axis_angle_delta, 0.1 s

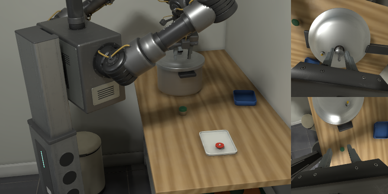R 454 -141 1086, 18 29 -94, 86 -51 0, 48. L 601 41 1042, 0 0 -100, 53 85 0, 34. Base. Camera -587 -1302 1702, 52 72 -46, 80 -60 -4

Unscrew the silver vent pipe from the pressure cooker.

right position: 0.0 0.0 0.0
left position: -0.1 0.0 0.0; rotation: 0.00 0.00 -1.00 30.0
